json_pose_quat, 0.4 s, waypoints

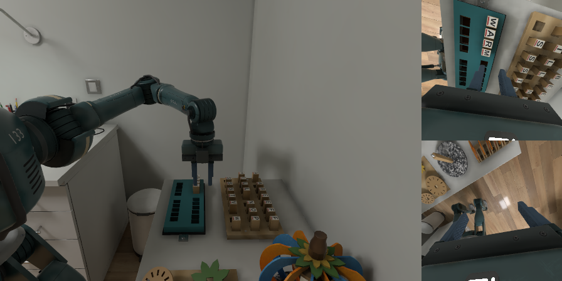R 373 -361 290, 0 0 -100, 0 -100 0, 110. L 409 326 66, 1 -2 -100, 97 26 1, 32. Base. Camera 564 -266 432, -20 91 -36, 97 22 1
{"right": {"position": [0.373, -0.361, 0.290], "rotation": [0.000, 1.000, 0.000, 0.000], "gripper": 0.110}, "left": {"position": [0.409, 0.326, 0.066], "rotation": [0.010, 0.609, 0.793, -0.002], "gripper": 0.032}, "base": [0.000, 0.000, 0.000]}

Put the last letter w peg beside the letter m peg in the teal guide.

{"left": {"position": [0.510, 0.237, 0.062], "rotation": [0.007, 0.612, 0.791, -0.003]}}
